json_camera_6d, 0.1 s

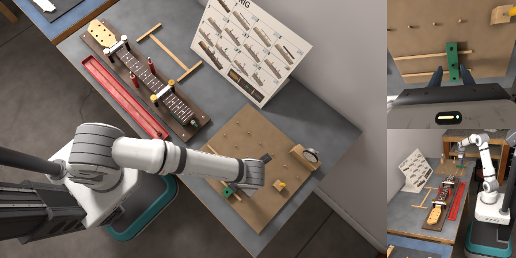R 150 183 819, 1 30 95, 69 69 -22, 43. Camera 891, -2 -31 -95
{"arm": {"position": [0.150, 0.183, 0.819], "rotation": [0.725, -0.660, 0.196, 0.689, 0.689, -0.225], "gripper": 0.043}}

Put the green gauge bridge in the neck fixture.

{"arm": {"position": [0.153, 0.188, 0.824], "rotation": [0.719, -0.665, 0.200, 0.695, 0.682, -0.230], "gripper": 0.043}}
